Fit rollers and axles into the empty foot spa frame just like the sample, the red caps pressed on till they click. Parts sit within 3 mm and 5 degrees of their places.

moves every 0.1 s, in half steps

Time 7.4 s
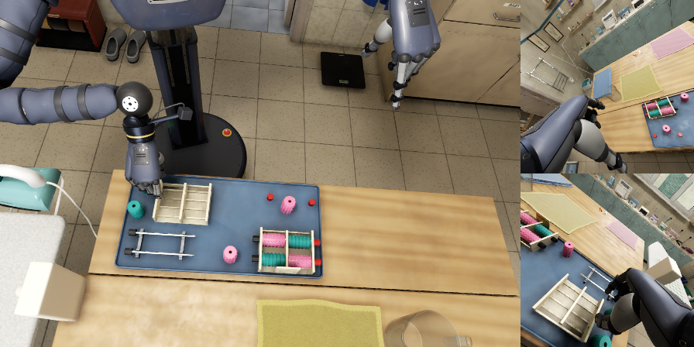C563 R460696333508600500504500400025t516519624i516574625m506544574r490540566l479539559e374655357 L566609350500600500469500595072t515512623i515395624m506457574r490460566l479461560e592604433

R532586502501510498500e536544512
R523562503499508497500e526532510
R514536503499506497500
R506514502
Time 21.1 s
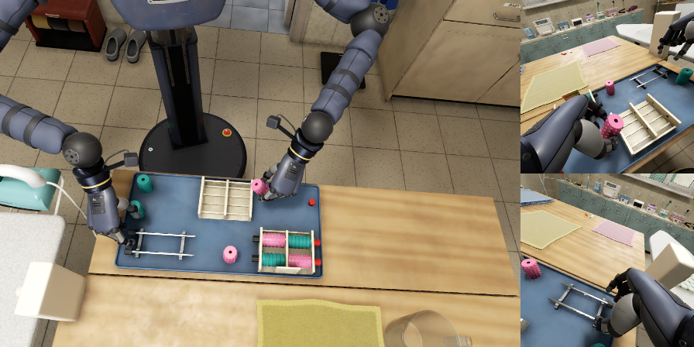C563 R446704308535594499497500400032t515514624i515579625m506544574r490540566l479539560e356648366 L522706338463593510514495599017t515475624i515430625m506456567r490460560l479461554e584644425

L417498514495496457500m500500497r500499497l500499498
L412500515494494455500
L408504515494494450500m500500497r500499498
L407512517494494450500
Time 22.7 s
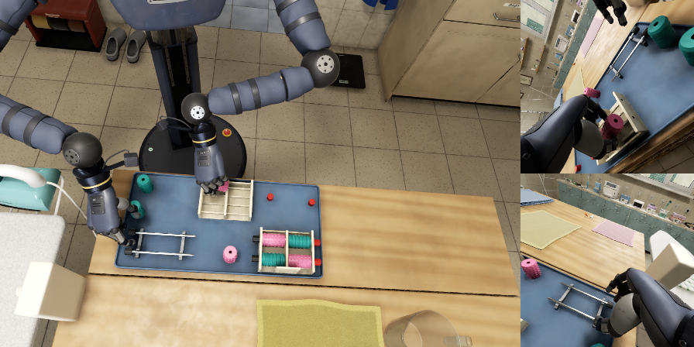C563 R446704308535594499497500400032t515514624i515579625m506544574r490540566l479539560e356648366 L492715344536593501506497600018t515475624i515430625m506455562r490457555l478458550e552654395

L497520501500500474500
L491526501499500476500
L489530500498500478500
L489528500500500483500e460508486
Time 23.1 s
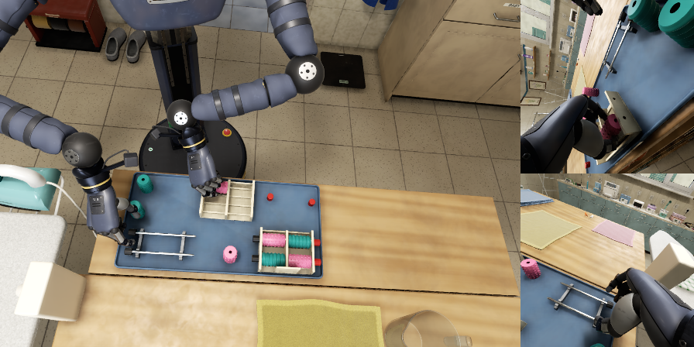C563 R446704308535594499497500400032t515514624i515579625m506544574r490540566l479539560e356648366 L492719344551586500505497600018t515475624i515430625m506455562r490457555l478458550e543657392

L491522501501500487500
L496512500
hold
hold
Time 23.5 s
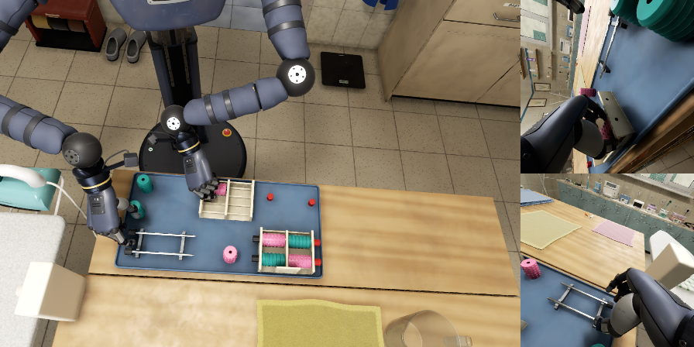C563 R446704307535594499497500400032t515514624i515579625m506544574r490540566l479539560e356648366 L491723344558582500505496600018t515475624i515430625m506455562r490457555l478458550e539658391

L500502500t501488497i501512497
Lt500496499i500504499
Lt500501500i500499500
L500498500t501502500i501498500
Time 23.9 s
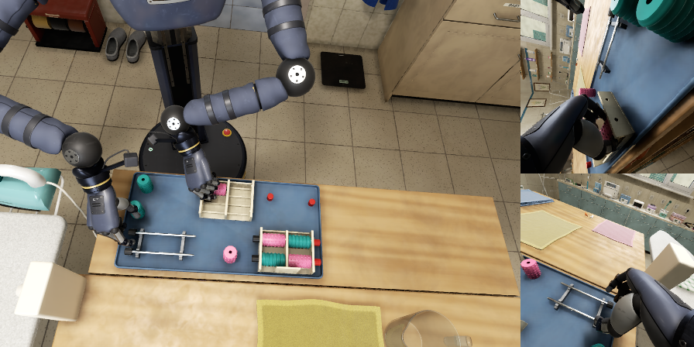C563 R446704307535594499497500400032t515514624i515579625m506544574r490540566l479539560e356648366 L491723344557582500505496600020t514477624i515429625m506455562r490457555l478458550e538658391

L502486501t501503500i501497500
L499470502
L491456501499500508500t500502500i500499500m500500501r500501501l500500501
L483452500499500519500m500501505r500502504l501502504
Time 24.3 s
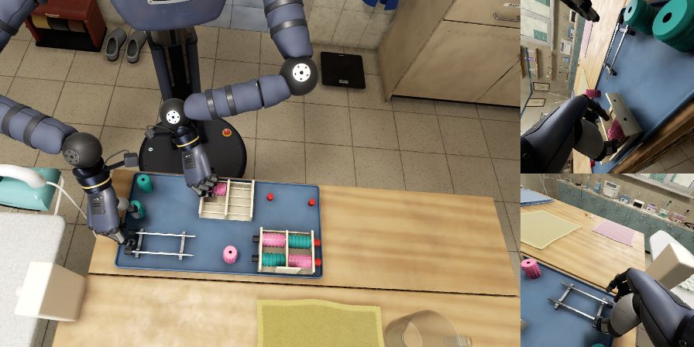C563 R446704308535594499497500400032t515514624i515579625m506544574r490540566l479539560e356648366 L489716344553585500505497600024t515479624i515426625m506455563r490457556l478458551e540656390

L474464500501500530500t500501500m500501506l501503504
L463478501503498542500m500500506r500502506l501501503e527500513
L456486502502498550500i500499500m500500506r500500504l500500502e529508520
L454488501502500555500m500500505r500500503l500500502e533514526
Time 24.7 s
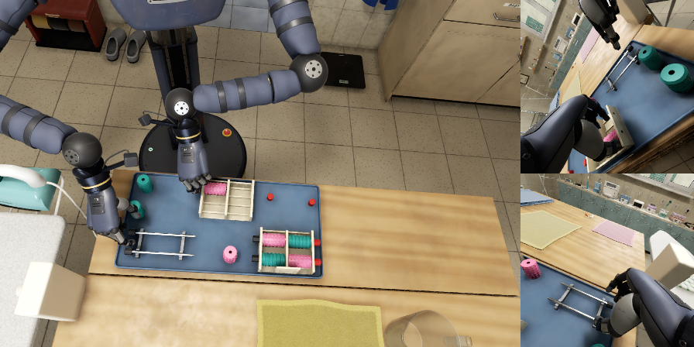C563 R446704307535594499497500400032t515514624i515579625m506544574r490540566l479539560e356648366 L479712344523597501505497600024t515480624i515426625m506456571r490459562l478460555e546656393

L454488501502500555500m500501504r500500502
L454488501502498555500r500500502l500500502
L454490501502498555500r500500502l501500502
L454490501500498554500r500500502
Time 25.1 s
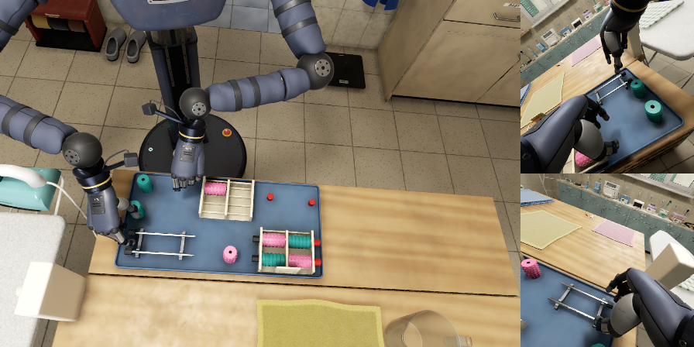C563 R446704308535594499497500400032t515514624i515579625m506544574r490540566l479539560e356648366 L468709344482598503505498600024t515480624i515426625m506457574r490459564l478460558e552661400

L454490501500498554500l501500502e518528537
L454492503502500555500
L454492501502500555500
L452494501499498556500
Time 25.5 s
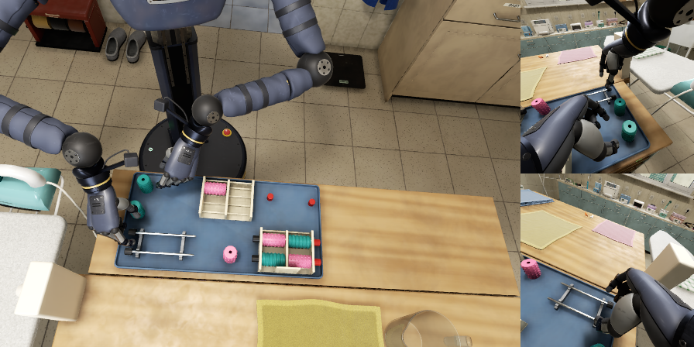C563 R446704307535594499497500400032t515514624i515579625m506544574r490540566l479539560e356648366 L456706345444583504506499600024t515480624i515426625m506457574r490459566l479460559e554668408

L452494501499498556500
L454496501501498552500l500501500
L465496501502498539500
L480498501499500523500
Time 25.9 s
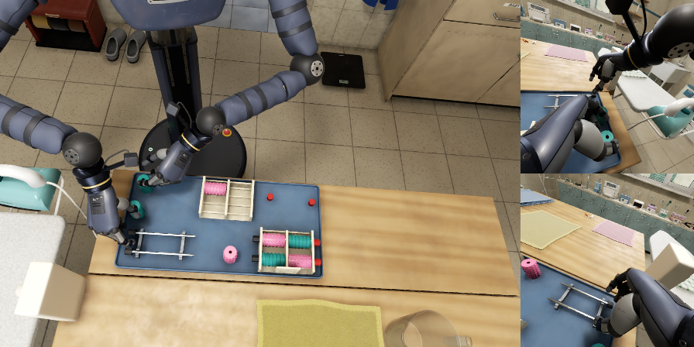C563 R446704308535594499497500400032t515514624i515579625m506544574r490540566l479539560e356648366 L446705345420560504504500600024t515480624i515426625m506457574r490459566l478461559e551676415

hold
L497500501
L499500502500500500500
hold
L500502500t500506500i500495500
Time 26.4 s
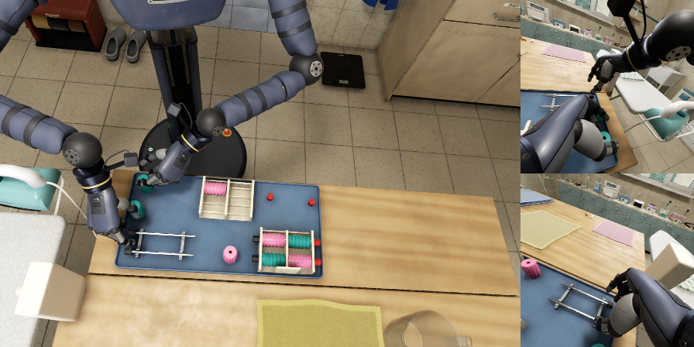C563 R446704308535594499497500400032t515514624i515579625m506544574r490540566l479539560e356648366 L445705345418558504505500600024t515480624i515426625m506457574r490459566l478461559e550677416

L500512500
L500524500
L500538500e495504502
L500550500502498501500e492508503
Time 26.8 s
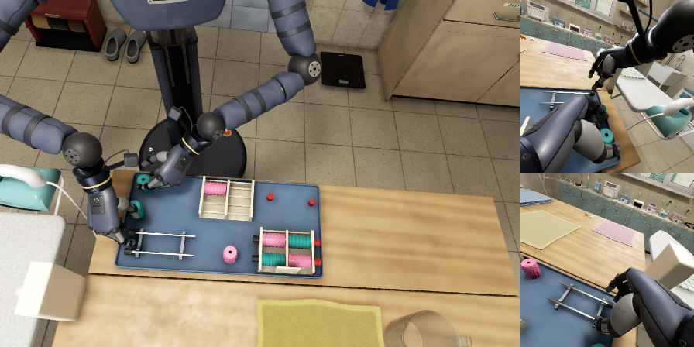C563 R446704308535594499497500400032t515514624i515579625m506544574r490540566l479539560e356648366 L446710345418558504505500600032t515485624i515421625m506457574r490459566l478461559e550677416

L500554500
L500552500
L500540500
L502524501
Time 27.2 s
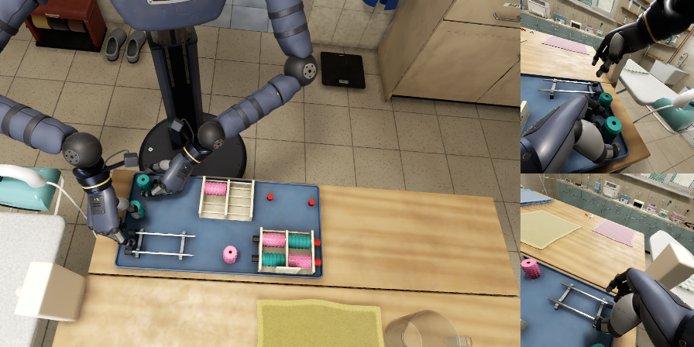C563 R446704307535594499497500400032t515514624i515579625m506544574r490540566l479539560e356648366 L445721345418557504504500600032t515486624i515421625m506457574r490459566l478461559e547680417

hold
L500502500
hold
hold
L500500500t500495500i500504500
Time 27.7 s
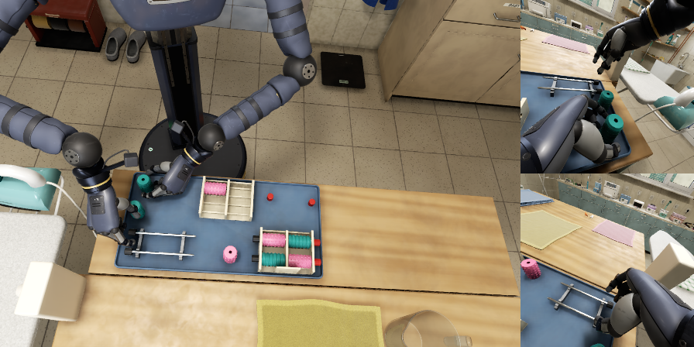C563 R446704307535594499497500400032t515514624i515579625m506544574r490540566l479539560e356648366 L446722345418557503504499600032t515486624i515421625m506457574r490459566l478461559e547680417

hold
L500502500t500495500i500505500
L500502500t500496500i500504500
Lt500496500i500504500
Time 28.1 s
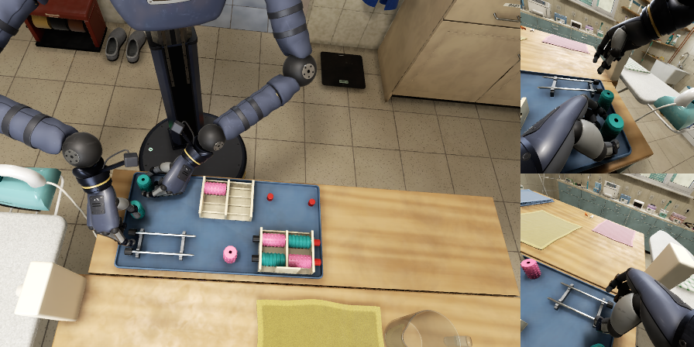C563 R446704308535594499497500400032t515514624i515579625m506544574r490540566l479539560e356648366 L446722345418557503504500600023t515480624i515427625m506457574r490459566l478461559e547680417

L500496500i500504500
L502486501t500497500i500504500
L508472501500500496500t500497500i500504500
L529452498500500478500t500501500i500499500
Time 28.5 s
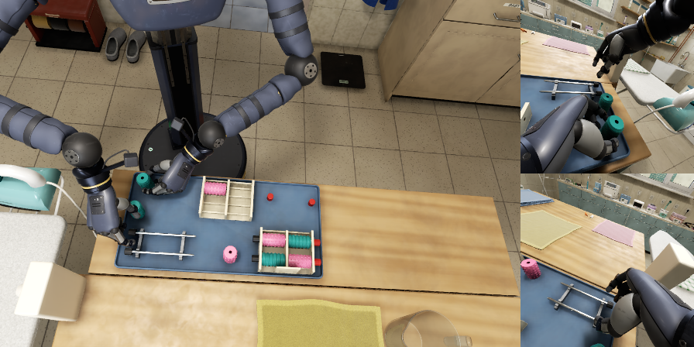C563 R446704307535594499497500400032t515514624i515579625m506544574r490540566l479539560e356648366 L447718345420560504504499600020t515478624i515429625m506457574r490459566l478461559e548679417

L550436498498502462500t500495499i500505499
L569438499499502454500t501488497i501511497m500500497r500500497l501499498
L580450499501502449500t501483496i502516496e549434463
L586468500499502448500t501486497i502513497m500500497r500500497l501499497e546434466
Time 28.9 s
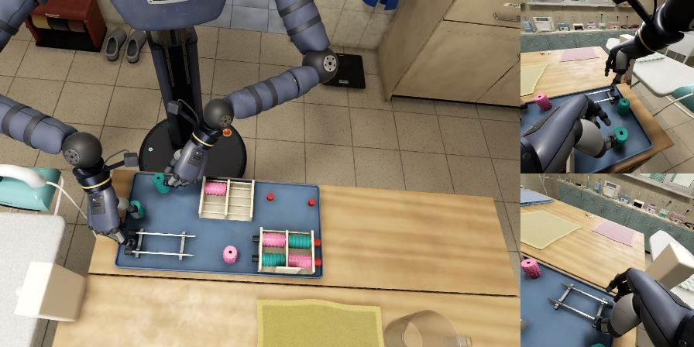C563 R446704308535594499497500400032t515514624i515579625m506544574r490540566l479539560e356648366 L464706344446584503504499600001t516465621i517442622m507457571r490459563l479460557e558669412

L589484499499502448500t499506502i498494502m500500503r500500503l500500502e540440475
L591494497500502451500t499507504i498494504e533448483
L578498499499502459500t499505503i498495503r500500503e524460488
L540500501500502478500t500498501i500502501
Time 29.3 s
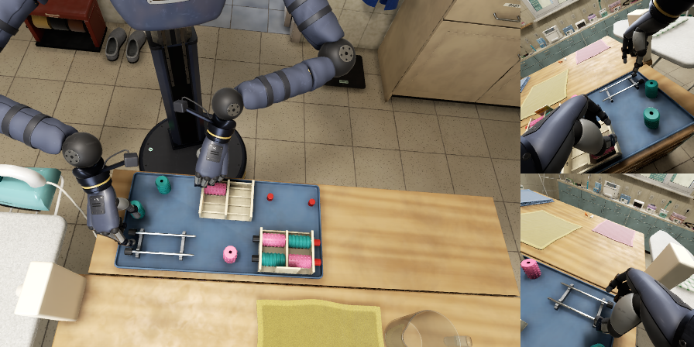C563 R446704308535594499497500400032t515514624i515579625m506544574r490540566l479539560e356648366 L482706344476597503505499600007t515469624i515437626m507457574r490459566l479461560e565658408

L511500500500500494500t500494500i501506500
Lt500494500
Lt500495500i501506500
L500500500t500495500i500506500
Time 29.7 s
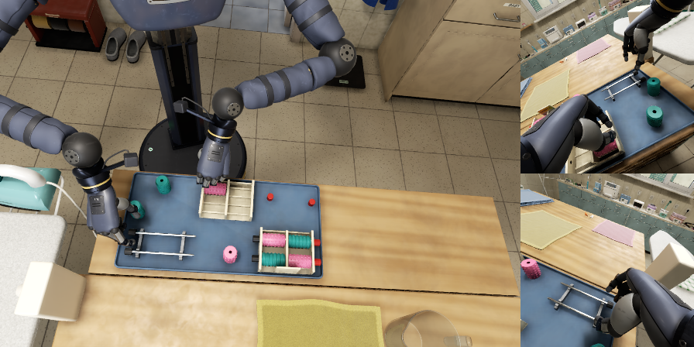C563 R446704307535594499497500400032t515514624i515579625m506544574r490540566l479539560e356648366 L483706344477597503505498600000t515463624i516443626m507457574r490459566l479461560e566657408

Lt500499500i500502500
L495500502498494506500t500511500i499488500
L484500502495486513500t500521500i499479500
L473498504492478525500t500522500i499477500
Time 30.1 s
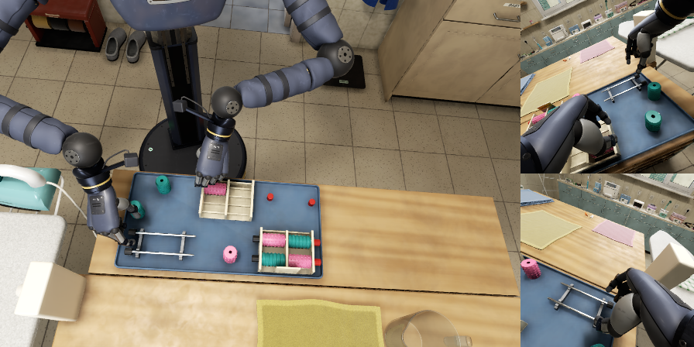C563 R446704307535594499497500400032t515514624i515579625m506544574r490540566l479539560e356648366 L480706344470595498498501600016t515475625i515431626m507457574r490459566l479461560e565659410

L463498507489468534500
L458500509487464538500
L455500510487464538500
L456502508487462538500e451568547
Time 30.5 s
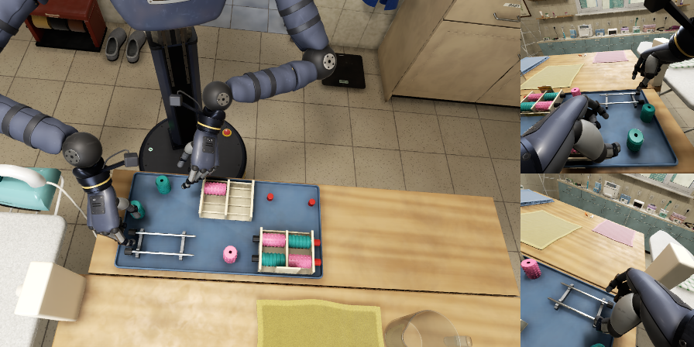C563 R446704308535594499497500400032t515514624i515579625m506544574r490540566l479539560e356648366 L470705345447582479470505595032t515485625i515421626m507457574r490459566l479461560e559673419

L454502508485462537500e442566550
L452502507485462537500e433564555
L454502508487464538500
L463502507490470530500
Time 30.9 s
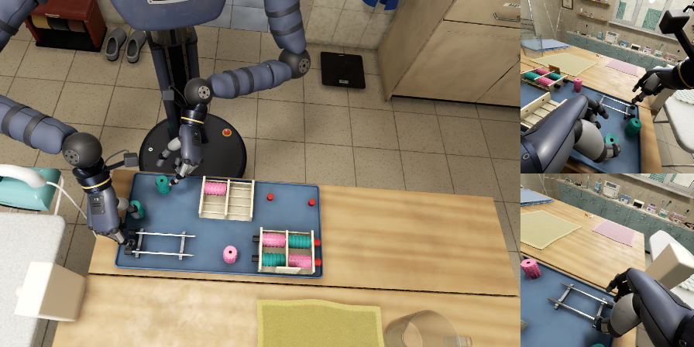C563 R446704308535594499497500400032t515514624i515579625m506544574r490540566l479539560e356648366 L459705346436563456444501583032t515486625i515420626m507457574r490459566l479461560e545687431

L477500504493480519500
L491500501496490509500
hold
L500500500
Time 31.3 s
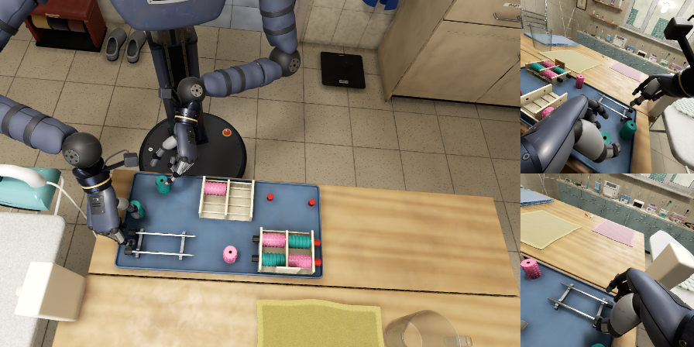C563 R446704307535594499497500400032t515514624i515579625m506544574r490540566l479539560e356648366 L457705346435557450439500579032t515486625i515420626m507457574r490459566l479461560e538691435

hold
hold
L500508500
L500520500
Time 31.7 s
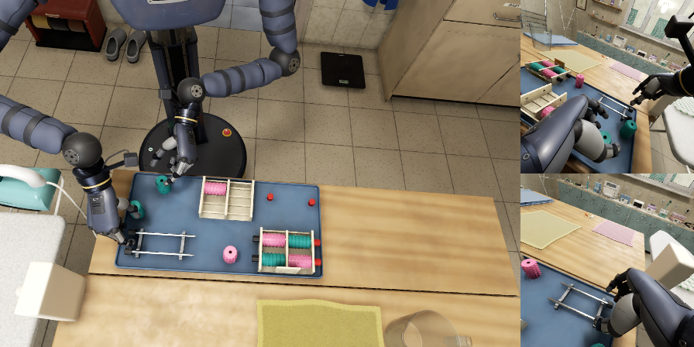C563 R446704308535594499497500400032t515514624i515579625m506544574r490540566l479539560e356648366 L457706346435557450439500579032t515486625i515420626m507457574r490459566l479461560e538691435

L500536500
L500548500e498504510
L502554501498500499500e498504510
L502554501e496504511
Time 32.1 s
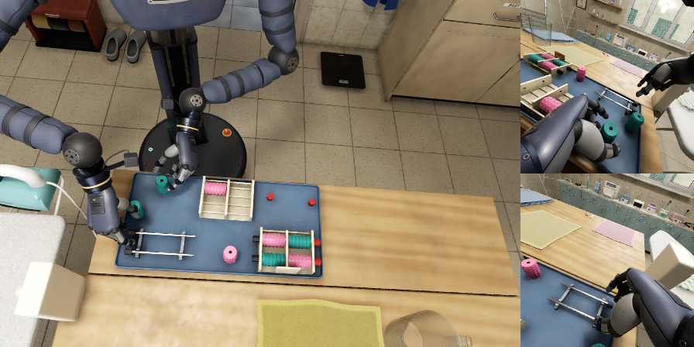C563 R446704308535594499497500400032t515514624i515579625m506544574r490540566l479539560e356648366 L457717346435557450439501579032t515486625i515420626m507457574r490459566l479461560e538692438

L502544501
L500528500
L500514500
hold
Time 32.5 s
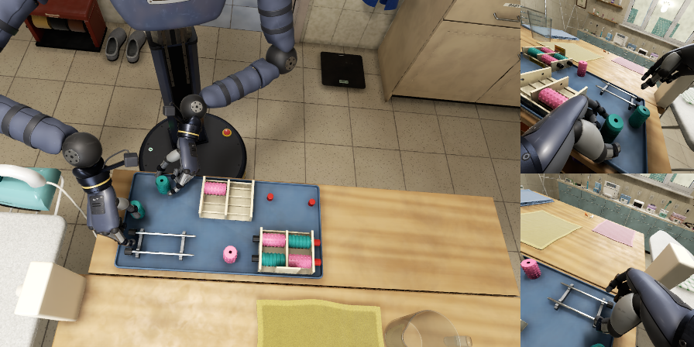C563 R446704308535594499497500400032t515514624i515579625m506544574r490540566l479539560e356648366 L457722346435557450439501579032t515486625i515420626m507457574r490459566l479461560e536692439

hold
L501500498t500498500i500502500
Lt500494500i500505500
L501502498i500505500
Lt500495500i500507500
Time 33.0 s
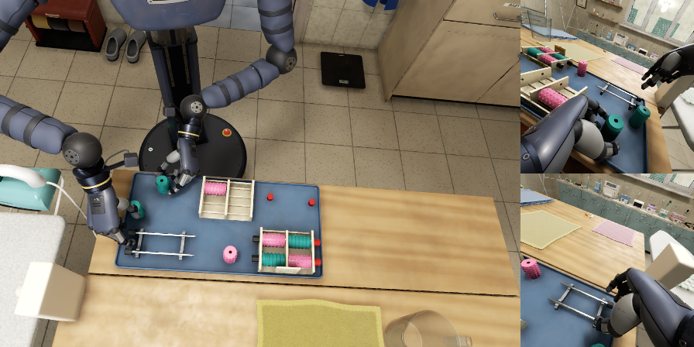C563 R446704308535594499497500400032t515514624i515579625m506544574r490540566l479539560e356648366 L458722345435557450439501579026t515481625i515424626m507457574r490459566l479461560e536692439

Lt500496500i500507500
Lt500496500i500507500
L499498502t500496500i500507500
L502496501t500499499i500504499
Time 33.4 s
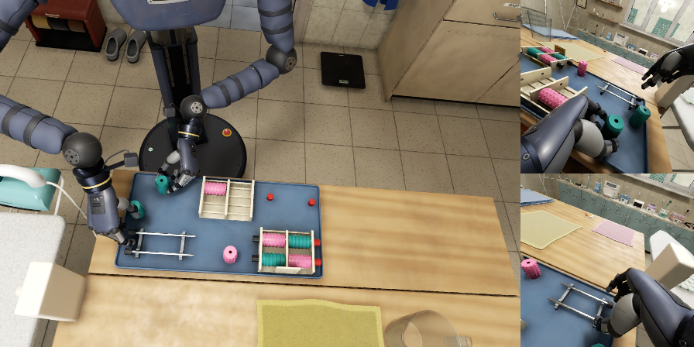C563 R446704308535594499497500400032t515514624i515579625m506544574r490540566l479539560e356648366 L458722345435557449439501579020t515478625i515431626m507457574r490459566l479461560e536692439

L502486501501502498500t500493499i501509498m500500499r500500499l500500499
L507472498502504494500t501486497i502514496m500500497r500500497l500500497
L523454496508510480500t501481496i502517495l501500497
L538440496512520464500t502482496m500500497r500500497e560460440
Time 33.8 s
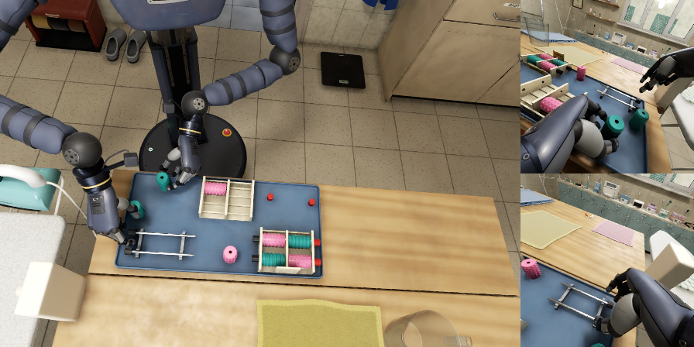C563 R446704308535594499497500400032t515514624i515579625m506544574r490540566l479539560e356648366 L460716345438563453442503581018t515478624i515433626m507457572r490460564l478461557e540690436

L551442496515526456500t502481495i503517495m500500497r500500497l501499498e570444427
L560452496517528453500i503517495m500500497l501500498
L567466494517528451500t502482496m500500497r500500497l500500498
L571480494517528451500m500500497r500500497l500500498
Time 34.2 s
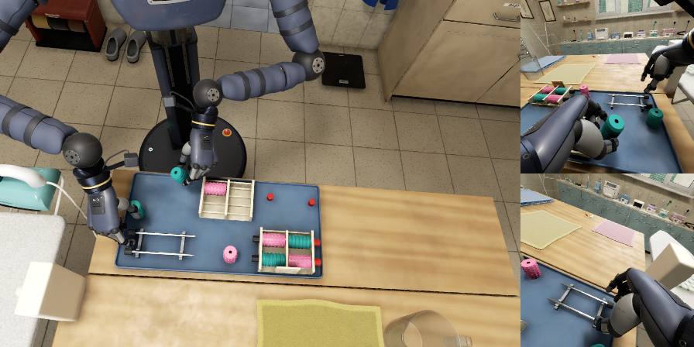C563 R446704307535594499497500400032t515514624i515579625m506544574r490540566l479539560e356648366 L473707345457586473462510592018t515477624i515433626m507457569r490460561l479460555e554678421

L576490493517528453500e551434458
L578496494517526453500m500500497r500499497l500499498e547434463
L578500494515526452500
L578502494515526452500
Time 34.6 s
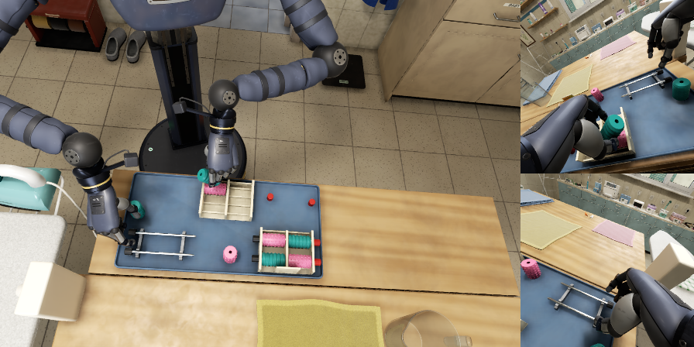C563 R446704307535594499497500400032t515514624i515579625m506544574r490540566l479539560e356648366 L491706344487599490485508598018t515477624i515433626m507457565r490459558l478459552e565664414

L575510495517526453500m500499498r500499499l500499499
L569516495516526455500
L551516496511520466500
L530510499508510480500m500499499r499499499l500500499
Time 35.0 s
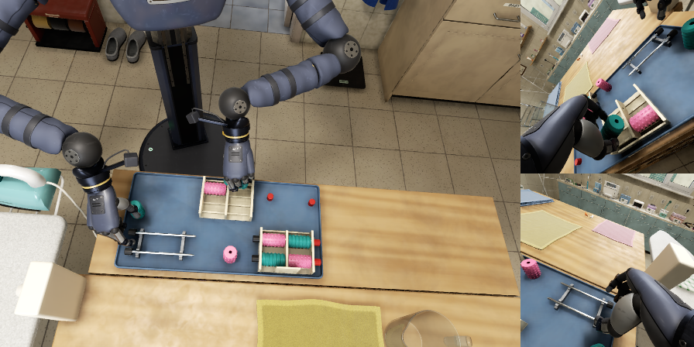C563 R446704307535594499497500400032t515514624i515579625m506544574r490540566l479539560e356648366 L507709344519598500504499600018t515477624i515433626m507456563r490458557l478458552e569656410

L513504499504504491500
hold
hold
hold
hold
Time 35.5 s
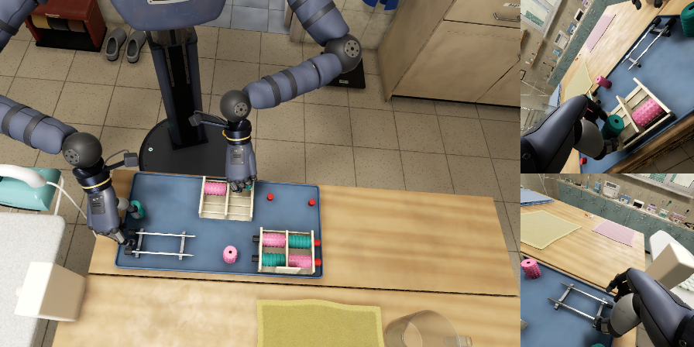C563 R446704308535594499497500400032t515514624i515579625m506544574r490540566l479539560e356648366 L509710343523597502506497600019t515477624i515433626m507455563r490457556l478458551e569655410

L499514497500502496500e496498494
L500526496499502491500
L504524495498500484500
L505520498498500478500
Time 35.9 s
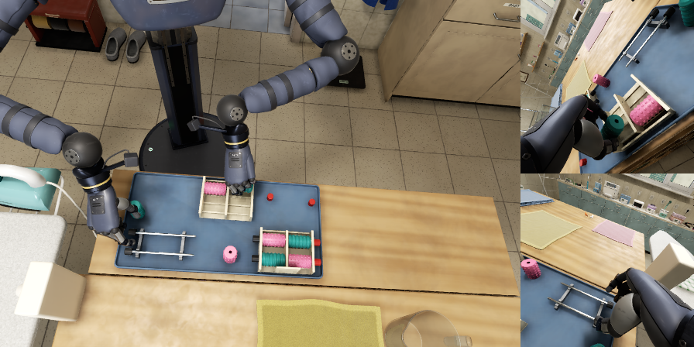C563 R446704307535594499497500400032t515514624i515579625m506544574r490540566l479539560e356648366 L510714343529596501506497600019t515477624i515433626m507455563r490457556l478458551e566656408

L500518500500500474500
L494518500498500473500
L491524501497500475500
L491530501498500478500
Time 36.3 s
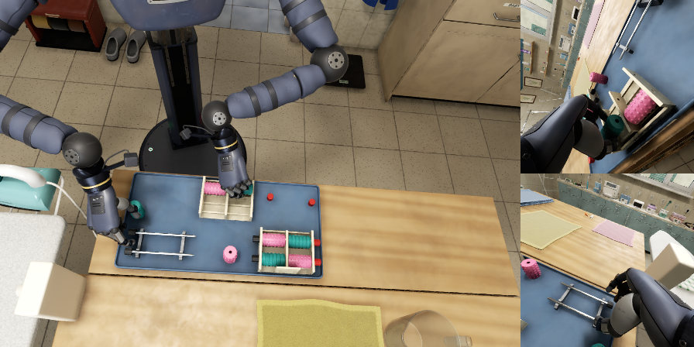C563 R446704308535594499497500400032t515514624i515579625m506544574r490540566l479539560e356648366 L509718342547588499506497600019t516477624i515433626m507455563r490457556l478458551e559659403

L493530502500500483500
L495524502501500487500
L497512501
L498504499499500497500
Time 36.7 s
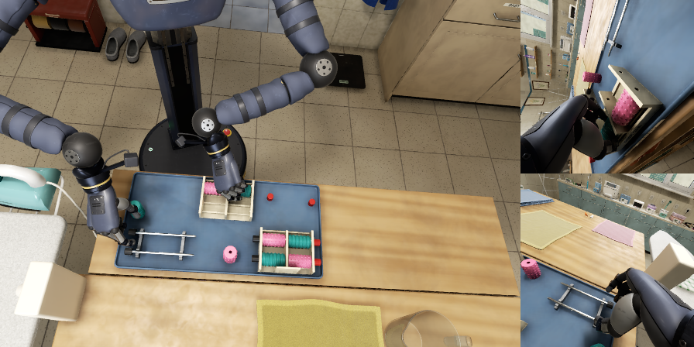C563 R446704308535594499497500400032t515514624i515579625m506544574r490540566l479539560e356648366 L509723343556583500505497600019t515477624i515433626m507455563r490457556l478458551e554661402

hold
hold
R496500509499502491500 Lt501487497i501513497
R489502522497506480500 L502502501t500495499i500504499
